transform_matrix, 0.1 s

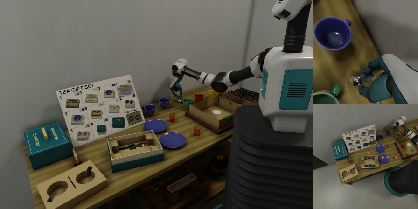R 501 -520 57, -44 12 -89, 86 -25 -45, 12, tips 15 33 124, 23 60 125, 6 61 125, -10 40 66, -21 39 59. Base. Camera 289 892 673, 23 -87 -43, -97 -25 -3
matrix: 0.276 0.856 -0.437 0.501 0.961 -0.247 0.125 -0.520 -0.001 -0.455 -0.891 0.057; gripper: 0.012; thumb: 0.015 0.033 0.124; index: 0.023 0.060 0.125; middle: 0.006 0.061 0.125; ring: -0.010 0.040 0.066; little: -0.021 0.039 0.059
base: 0.000 0.000 0.000

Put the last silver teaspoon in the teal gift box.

matrix: 0.260 0.848 -0.462 0.504 0.966 -0.228 0.124 -0.519 0.000 -0.478 -0.878 0.055; gripper: 0.013; thumb: 0.015 0.033 0.125; index: 0.024 0.061 0.126; middle: 0.006 0.060 0.125; ring: -0.011 0.040 0.066
